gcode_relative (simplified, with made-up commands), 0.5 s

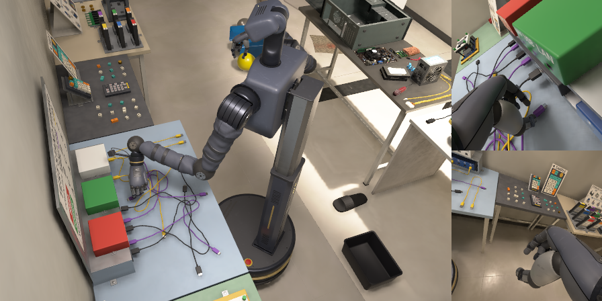R 367 -398 294, -9 18 -98, 90 43 0, 16, tips 15 25 125, 15 69 126, 7 43 74, -10 40 66, -22 39 60. L 419 445 43, 10 11 -99, 70 -71 -1, 8, tips 15 -30 124, 15 -64 125, 7 -43 74, -10 -40 66, -21 -39 60. Base. Camera -358 1142 1423, 30 -60 -74, -87 -49 5

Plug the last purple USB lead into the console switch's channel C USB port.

T1 G91 G1 X0.0 Y0.0 Z0.0 A0.0 B0.0 C0.0 S15.5
T2 G91 G1 X2.8 Y2.8 Z-23.2 A0.5 B-0.9 C2.9 S9.9
T2 M100 (thumb) 0.1 1.9 0.7
T2 M100 (index) 0.0 -1.5 0.6
T2 M100 (middle) -0.9 0.2 0.4
